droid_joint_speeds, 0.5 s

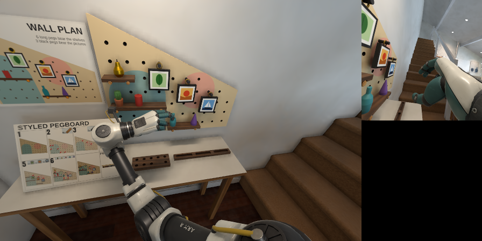R joints 46 -5 78 -107 -105 86, 493 -349 329, 0 -87 -49, -49 -43 76, 52, tips 15 13 124, 24 81 126, 6 80 126, -10 40 66, -21 39 60. Torso joints 248. Base. Head -43 28. Camera 120 -64 645, 59 -60 -54, -67 -74 8

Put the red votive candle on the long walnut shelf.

[-0.02, 0.01, 0.01, -0.01, 0.00, 0.00, 0.45, 0.000, 0.000, 0.000, 0.000, 0.000, 0.000, 0.000, 0.000, 0.000, 0.000, 0.000, 0.000, 0.000, 0.000, 0.000, 0.000, 0.000, 0.000, 0.000, 0.00, 0.00]
